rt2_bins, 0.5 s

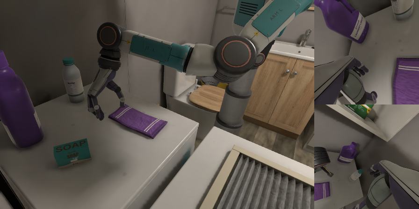R 535 -4 1279, 0 0 -100, 100 0 0, 93, tips 15 -10 122, 21 103 119, 4 105 123, -13 105 119, -28 101 98. L 590 224 962, -38 16 -91, -92 -18 35, 58, tips 15 -11 122, 21 -84 123, 4 -84 123, -12 -84 120, -27 -85 105. Camera 529 737 1309, -14 -82 -55, -99 15 4

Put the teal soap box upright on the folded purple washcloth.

0 128 128 128 128 128 128 0 128 128 128 128 128 128 128 128 128 128 128 128 128 128 128 154 152 136 157 107 29 96 128 128 128 128 128 128 128 128 128 128 128 128 128 128 128
